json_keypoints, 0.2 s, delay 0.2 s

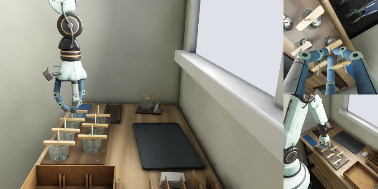R 314 48 102, -1 0 -100, -43 90 1, 15, tips 0 -16 146, 14 8 147, -14 8 147. Base. Camera 475 -847 390, 6 96 -26, 100 -6 4
{"arm": {"points": [315.3, 47.8, 222.2, 322.1, 32.3, 102.1, 306.8, 64.1, 102.3], "thumb": [0.0, -15.6, 146.4], "index": [13.6, 7.8, 146.5], "middle": [-13.6, 7.6, 146.6]}, "base": [0.0, 0.0, 0.000]}

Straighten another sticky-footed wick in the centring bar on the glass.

{"arm": {"points": [315.5, 47.5, 208.5, 322.6, 31.7, 88.4, 307.0, 64.0, 88.6], "thumb": [0.0, -16.1, 146.4], "index": [13.6, 7.9, 146.5], "middle": [-13.7, 7.7, 146.6]}}
